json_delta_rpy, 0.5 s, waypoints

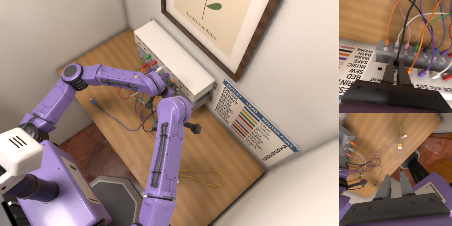R 449 -77 403, -13 11 -99, -64 -77 0, 27. L 640 96 249, 49 1 -87, -1 100 0, 14. Base. Camera 290 -302 1220, 26 31 -91, 78 -63 1

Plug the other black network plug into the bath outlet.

{"right": {"position": {"x": -0.9, "y": -0.5, "z": 0.5}}, "left": {"position": {"x": 6.7, "y": 1.1, "z": -3.1}, "rotation": {"roll": 0.0, "pitch": -0.5, "yaw": 0.0}, "grip": 0.01}, "base": {"forward": 0.3, "left": 0.0, "turn_left": 0.0}}
